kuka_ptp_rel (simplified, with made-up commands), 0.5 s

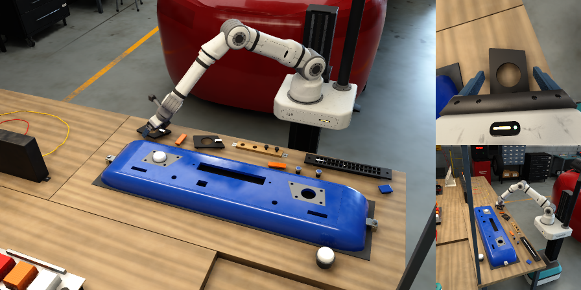R joints 49 56 82 -61 33 -76, 441 -605 27, -13 -59 -80, -98 22 0, 102. Torso joints 544. Base. Camera 1667 211 1060, -73 -30 -62, -36 93 -2

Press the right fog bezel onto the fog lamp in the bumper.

PTP_REL {A1 0.00, A2 0.06, A3 -0.06, A4 0.01, A5 0.01, A6 -0.03}
GRIP(66.0)
